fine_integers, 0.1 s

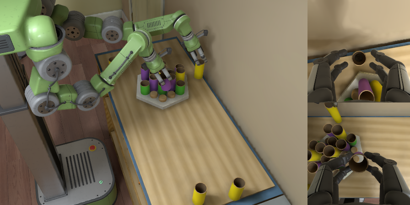R 526 -124 196, 43 1 -90, 4 -100 1, 26, tips 18 -21 146, 18 21 146, -18 22 146, -18 -23 146. L 769 11 142, 46 -9 -88, -19 -98 0, 56, tips 19 36 146, 18 -36 146, -18 -36 147, -18 37 147. Base. Camera 146 -1099 1165, 22 64 -74, 95 -32 0
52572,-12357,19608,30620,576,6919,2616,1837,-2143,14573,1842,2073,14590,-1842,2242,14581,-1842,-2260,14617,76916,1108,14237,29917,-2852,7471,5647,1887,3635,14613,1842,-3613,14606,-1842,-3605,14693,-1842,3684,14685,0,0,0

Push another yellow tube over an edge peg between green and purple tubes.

52610,-10860,18499,30824,1680,6990,1119,1822,-1490,14419,1842,1094,14308,-1842,1355,14329,-1842,-1375,14387,76909,1114,14248,29917,-2854,7471,5674,1887,3651,14614,1842,-3646,14610,-1842,-3596,14699,-1842,3674,14692,17,-10,-2
